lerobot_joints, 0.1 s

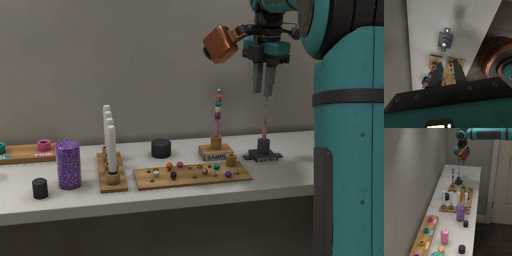R joints 8 15 83 0 82 -128, 801 -102 950, 0 1 -100, -87 -50 -1, 25. Camera -273 253 1256, 93 -16 -34, -16 -99 2
{"j1.pos": 8.0, "j2.pos": 14.5, "j3.pos": 83.0, "j4.pos": 0.5, "j5.pos": 82.1, "j6.pos": -127.9, "grip.pos": 23}

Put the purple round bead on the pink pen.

{"j1.pos": 6.4, "j2.pos": 12.0, "j3.pos": 87.6, "j4.pos": 0.5, "j5.pos": 79.9, "j6.pos": -114.3, "grip.pos": 23}
